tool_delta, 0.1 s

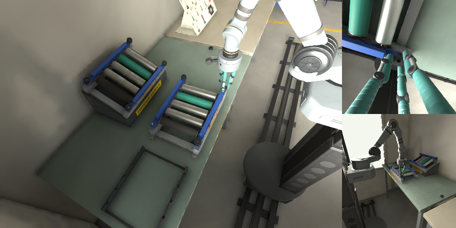R 205 704 677, 0 100 0, -56 0 83, 27. Base. Camera 799, -8 80 60, 100 10 0

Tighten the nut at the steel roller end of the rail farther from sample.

R500501500500500555493 B500500500
